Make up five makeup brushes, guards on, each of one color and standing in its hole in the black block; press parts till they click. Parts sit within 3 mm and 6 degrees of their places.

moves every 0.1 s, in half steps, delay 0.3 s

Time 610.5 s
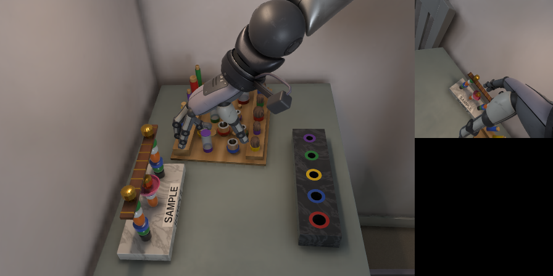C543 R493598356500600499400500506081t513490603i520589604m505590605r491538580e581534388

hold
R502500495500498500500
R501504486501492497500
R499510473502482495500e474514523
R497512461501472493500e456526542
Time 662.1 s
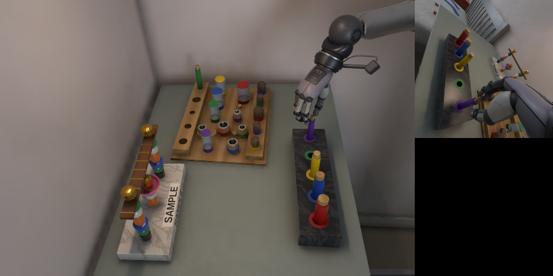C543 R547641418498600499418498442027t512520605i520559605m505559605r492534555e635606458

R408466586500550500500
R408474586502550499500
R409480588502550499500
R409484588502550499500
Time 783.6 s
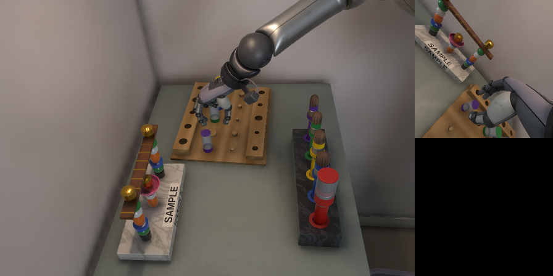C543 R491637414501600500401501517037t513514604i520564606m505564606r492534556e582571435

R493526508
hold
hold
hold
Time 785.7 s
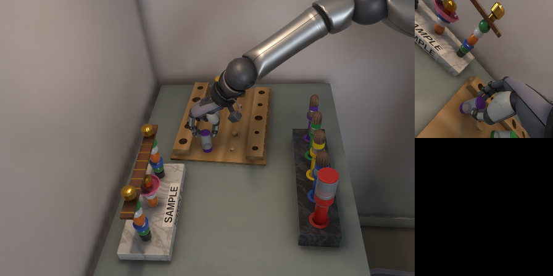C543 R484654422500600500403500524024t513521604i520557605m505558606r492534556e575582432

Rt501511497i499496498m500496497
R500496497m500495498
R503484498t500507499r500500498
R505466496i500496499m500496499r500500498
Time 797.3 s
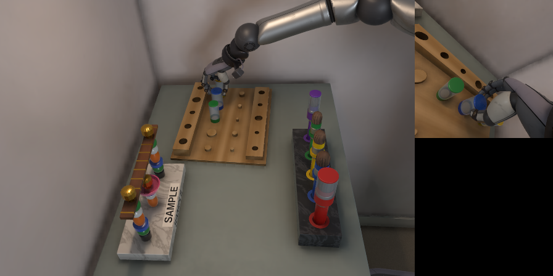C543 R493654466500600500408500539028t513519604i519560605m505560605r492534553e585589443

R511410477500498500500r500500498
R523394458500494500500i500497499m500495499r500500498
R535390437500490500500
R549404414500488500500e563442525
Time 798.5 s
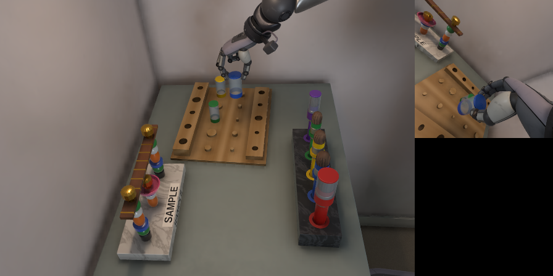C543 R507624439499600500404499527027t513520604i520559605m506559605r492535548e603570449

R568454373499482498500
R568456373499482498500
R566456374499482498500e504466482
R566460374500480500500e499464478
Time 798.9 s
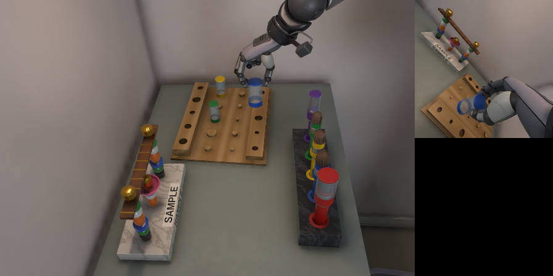C543 R518617419499600500401499517027t513520604i520559605m506559606r492536547e608565450

R568464373500480500500e494462472
R566470374500482500500e489458466
R564478378499482498500
R558492393499484498500
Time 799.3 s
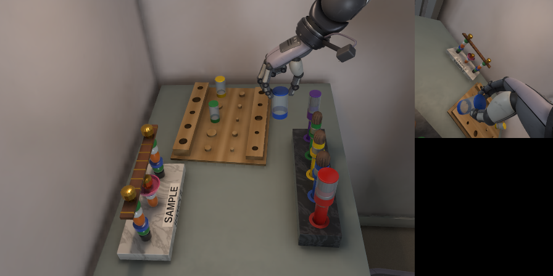C543 R528610398499600500400499507027t513520604i520559605m506559606r492536547e609560447

R548506410499486498500
R534518435
R522526459500494500500t500508498i499496499m499495498
Rt500507498i499497499m500496498
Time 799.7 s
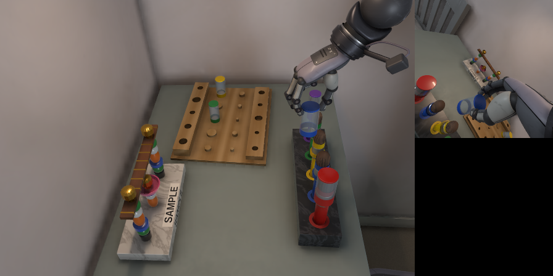C543 R539606379500600500400500497027t513520604i520559605m506559606r492536547e607553441

R504512492
Rm500496499
hold
hold
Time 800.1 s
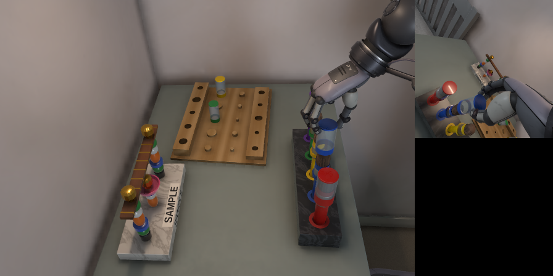C543 R543609371499600500400499492027t513519604i520559605m505559605r492536547e604550437

hold
hold
R499500498
hold
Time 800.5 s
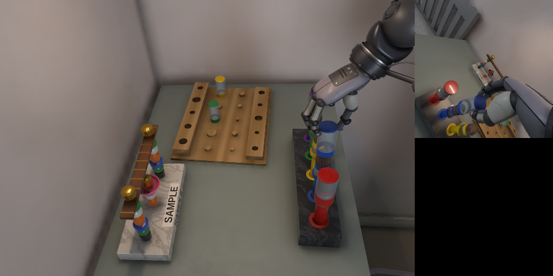C543 R543610371500600500400499492027t513519604i520559605m505559605r492536547e604550437

R498500497
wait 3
R500500497506500501500t501509498i499495499m500495498r500500501
R500504497510500500500t501517496i499492498m500491497
R500516497510500500500t502523493i499489497m500489496
R502528496
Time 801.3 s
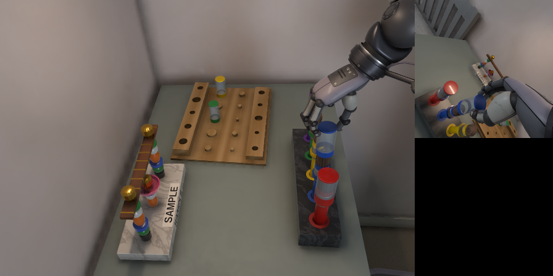C543 R543610371500600500400500492027t513519604i520559605m505559605r492536547e604550437

R500540497503500500500i499489497m499488496e480508497
R500542497r500500499
R500540497
R502538499
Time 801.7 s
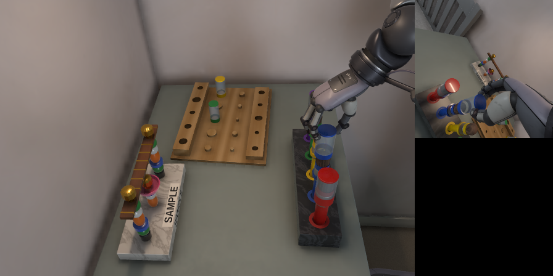C543 R543613371499600504400500492026t513520604i520558605m506559605r492536548e602549435

R502534499
R500534497
R500532497
R500532497
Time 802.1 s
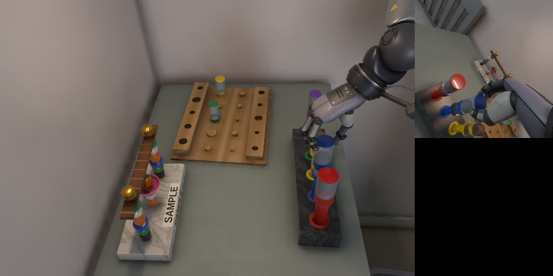C543 R543619371499600505400500492025t513520604i520558605m505558605r492536547e599550434

R502528499
R500526500500500497500
R501524502t502524493i498488497
R500528503501500494500t502527490i498486496m500486495
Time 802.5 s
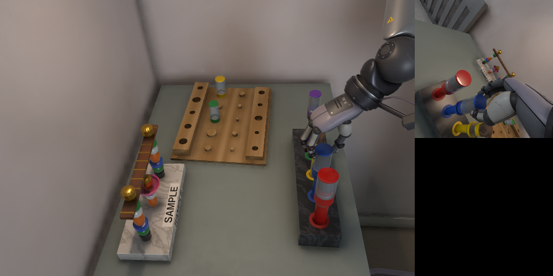C543 R543624371499600505400499492025t513520604i520558605m505558605r492536547e597551434

R500528503t503530488i498485495m500485494
Rt504532487i498485496m500484494
hold
hold
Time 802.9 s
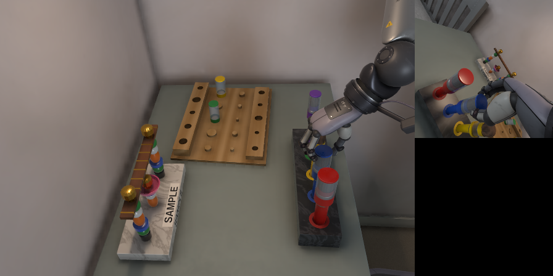C543 R543626371499600505400500492025t512521604i520558604m505558605r492536547e596552434

hold
R500516500500500497500
R502510499t503525491i499489497m500488496
R502504499500500500500t501509498i500496499m500496499
R500502497t500499500i500501500m500501500
R500502497t500498500i500502500m500502500
Rt500497500i500503500m500503500
Rt500497500i500504500m500504500
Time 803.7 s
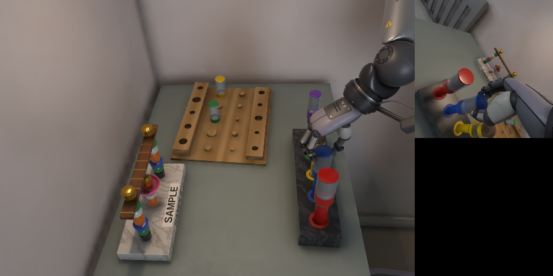C543 R543626371499600505400500492026t513520604i520558604m505558604r492536547e596552434

Rt500492500i500508500m500508500r500499504
Rt500494500i500505500m500505500
R500494500i500503501m501503501r500499504
R500484500t500499501r500499504e506502505
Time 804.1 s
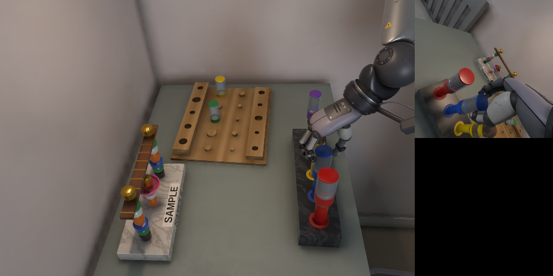C543 R543626371500600505400500492032t512517604i520561605m505561604r492536547e596552433

R495470504500502500500t500502500r500499505e514498509
R487454517500504500500t501509500i500497500m500497500r500499503e525498517
R476444535500506500500t500502500i500499500m500499500r500499502e532500523
R459450563500508500500t501511498i500494499m500494498r500500499e535512534
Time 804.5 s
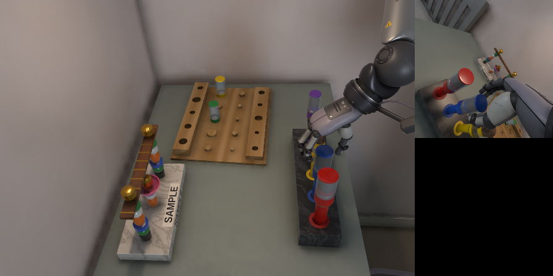C543 R543626371500600505400500492044t512511604i520567605m505567605r492535552e596552434

R443466584498512501500t500498500i500499500m499500500r500500501e531524542
R432488603498514501500i500501500m500501500e524534542
R426506612498516501500e516540538
R424520613500516500500e507540532
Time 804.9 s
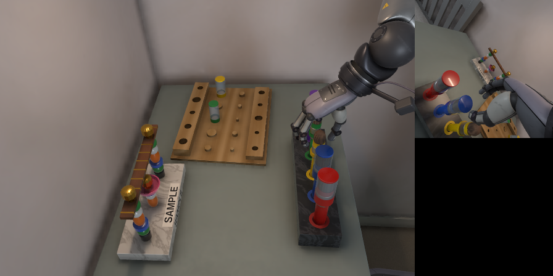C543 R540618375500600504400500495035t513517604i520564605m505564605r492534555e601552437

R424528613500516500500
R426536612500516500500
R426540612498516501500
R428544611498516501500
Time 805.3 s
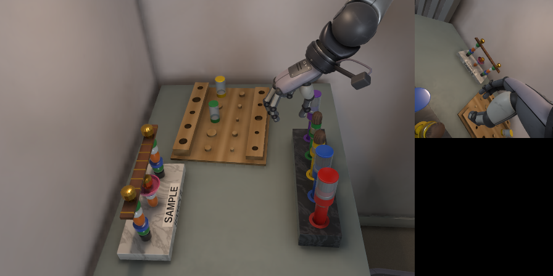C543 R528617393500600503400500503038t513514604i520565605m505565605r492534556e604558444

R428546611498516501500
R428548611500516500500
R429548610500516500500e466540501
R428550608500516500500
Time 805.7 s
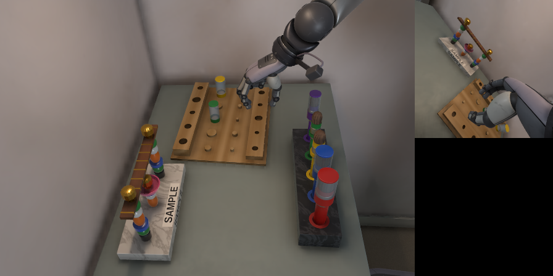C543 R516623411500600502401500512039t513514604i520565605m505565605r492534556e602563446

R430552607498514501500
R432554603500514503500
R439556595500514503500
R448556581500512503500
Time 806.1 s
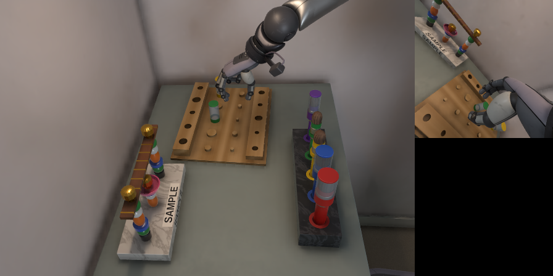C543 R504631429501600501402501520039t513514604i520565605m505565605r492534556e597569446

R458552564501510502500
R470546544
R482536526501504502500
R491522512
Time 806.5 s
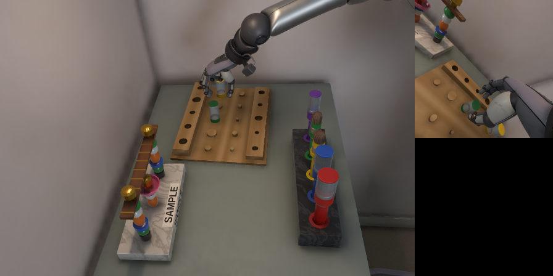C543 R494641445501600500404501528039t513514604i520565605m505565605r492534556e589577444

R498510504
R500502500500500500500
hold
hold
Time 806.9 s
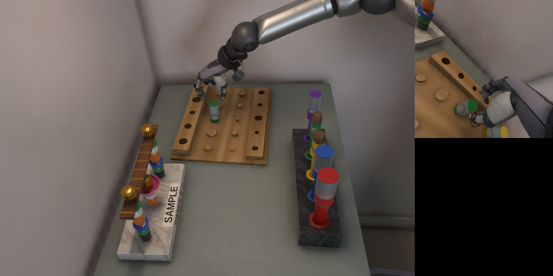C543 R490648451500600500405500531039t513514604i520565605m505565605r492534556e584582441

hold
R503508498
R505518496
R505528496
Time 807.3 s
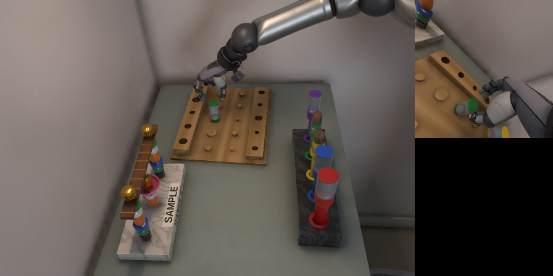C543 R490648451500600500405500531039t513514604i520565605m505565605r492534556e584583441

R502530496t500504500i500496500m500496500
R500526497t500505500i500490500m500490500
R500516497t500505500i500495500m500493500
Rt500504500i500495500m500495500
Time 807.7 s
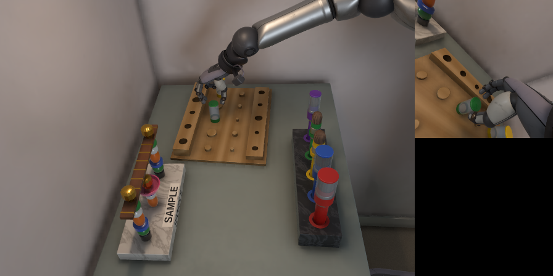C543 R490651451500600500405500531038t513514604i520565605m505565605r492534556e584584441

Rt500504500i500497500m500497500
Rt500504500
Rt500501500i500499500m500499500
Rt500505499i500498499m500498499r500500499
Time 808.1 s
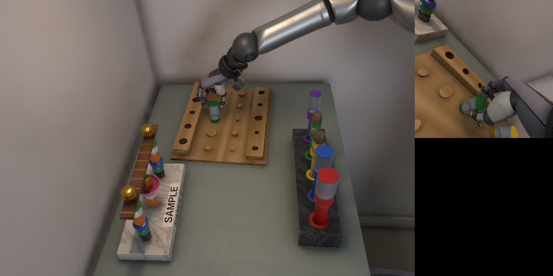C543 R490654451500600500405500531025t513519605i520558605m505557605r492534556e583585441

R502496499t500509497i499496498m500496498r500500497
R503484498t501511497i499495499m500495498
R504468495t501511497i499494499m500494498e513490508
R512442489501498502500r500500498
R520422480501496502500r500500498
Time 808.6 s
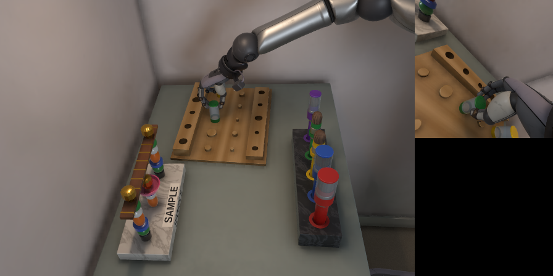C543 R490654451500600500405500531023t513521604i520556605m505556605r492534555e583585441

R538404467500492500500r500500498
R553398454500488500500
R568398440500484500500r500500498
R576404431500482500500e579456533
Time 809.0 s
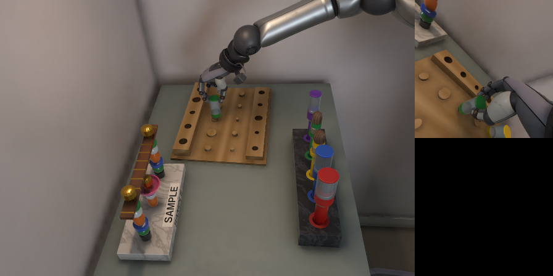C543 R491647450500600500405500530022t513521604i520555605m506556605r492534552e586582443

R584412425499480498500
R589420422499480498500r500501498
R591426418499478498500
R594432415500478500500
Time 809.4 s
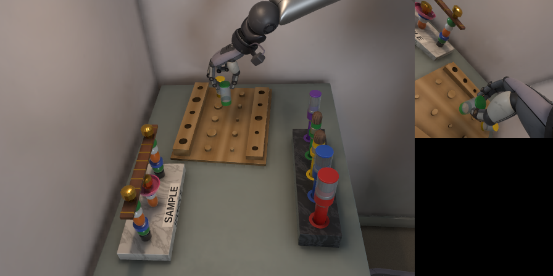C543 R500631442500600500403499522022t513521604i520555605m506556605r492534550e596572447

R596436414500478500500
R596440414500478500500r499501499e560502518
R596444411499478498500e556506516
R596448411500478497500e550506513
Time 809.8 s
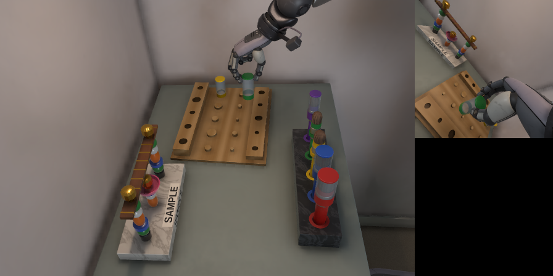C543 R515619429500600500401500511022t513521604i520555605m506556605r492535548e609568452

R596456411500476497500
R593464417500478497500
R583484427499480498500
R569500439499484498500
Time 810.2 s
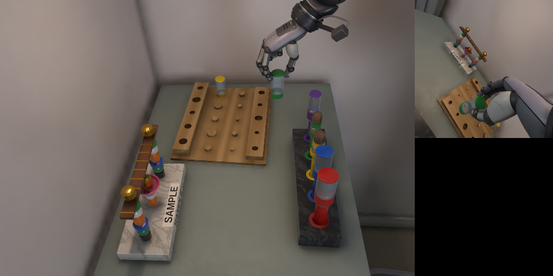C543 R530610416499600500400499499022t513521604i520555605m506556605r491536547e618569454

R547518456499488498500
R527524473
R512520486
hold
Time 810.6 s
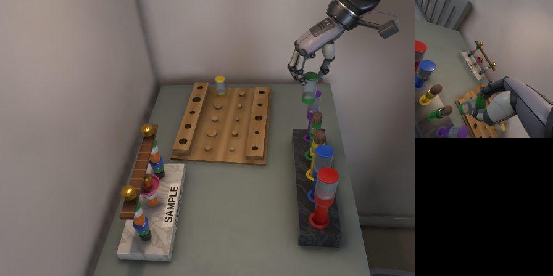C543 R544606404500600500401500488022t513521604i520555605m506556605r491536547e624569455

hold
hold
hold
R497502500t502519495i499491497m499490497r500500501
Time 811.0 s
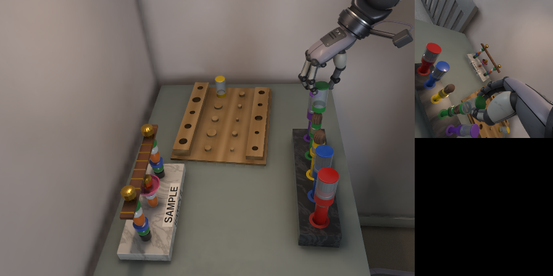C543 R547609400500600500401500485022t513521604i520555605m506556605r491536547e625571456

R497506500498500501500t503529489i498485495m499485494
R497518500t504531487i498484494m499484493
R499528498
R499538498t503527489i498486495m499486494r500500499
R499542498t502523492i498488496m500488495
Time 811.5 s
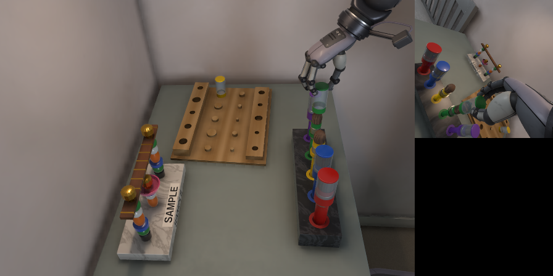C543 R547610401500600500401500485020t513522604i520555605m505555605r491536548e625571456

R500542497t501518494i498490497m500490496r500501499
R500538497t501516496i498491498m500491497
R500534497t502522493i498489497m500489496
R500532497t502523492i498488496m500488495
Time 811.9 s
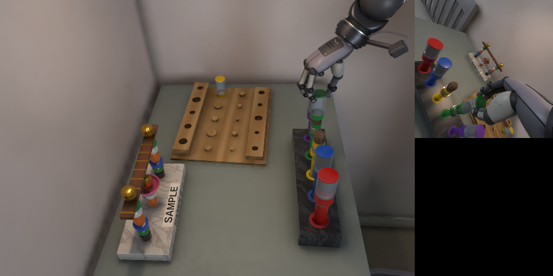C543 R547615401500600499401499485020t513523604i521555605m504555605r491536547e625573457

R500532497t502525491i498487496m500487495
R500530497
R500528500
R500526500500500497500
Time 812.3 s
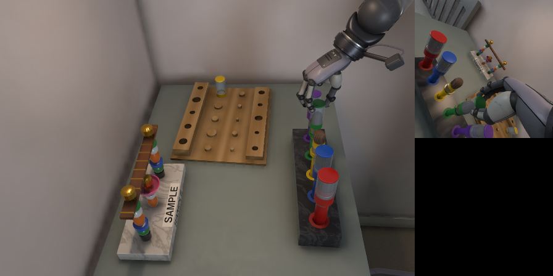C543 R547621401500600499401499485020t513522604i521555605m505555605r491537547e624574457

R500524500
R501528502501500494500t503528489i497486495m499485494
Rt504531487i497484494m499484493
Rt504534485i497483494m499483493
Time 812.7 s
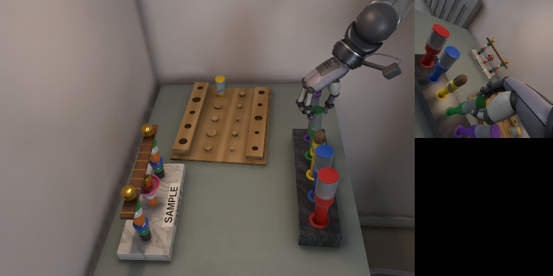C543 R547625401499600499401499485020t513522604i521554605m506555605r491537547e624576457

R498522501499500496500
hold
R500522500
hold
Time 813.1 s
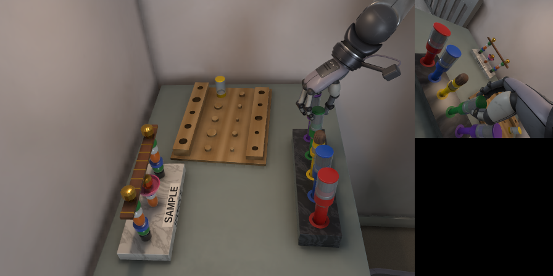C543 R547626401500600499401500485020t513522604i521553605m506554605r491537547e623575457

R500520500
R500512500500500497500
R499508498502500499500t502518495i497492498m499491497
R500504497500500500500t501500500i500499500m500499500
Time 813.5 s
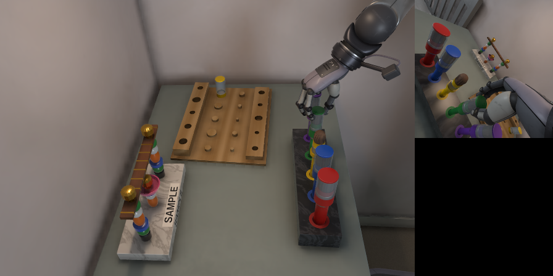C543 R547626401500600499401500485019t512522604i522553605m507555605r491537547e623576457

R500502497t500498500i500501500m500501500
R500502497500500500500t500498500i501503500m500503500
Rt500498500i500504500m500504500
Rt501494500i500509500m500508500r500499502
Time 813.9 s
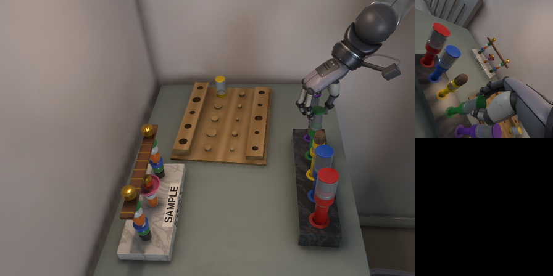C543 R547626401500600499401500485021t512520605i521553605m507555605r491537547e624575457

Ri499509500m499508500r500498505
Rt501496500m499505500r501498505
R499492498t500499500i498503500r501498506
R497478502m499500500
